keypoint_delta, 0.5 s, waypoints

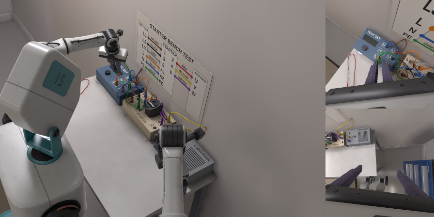R 115 904 668, 11 96 26, 39 20 -90, 128. L -123 1116 1456, 8 93 36, 98 0 -22, 13. Base. Camera 1309, 7 68 73, 100 -10 0

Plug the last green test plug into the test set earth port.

R500500500 L534568517481464567506464556 B500500500
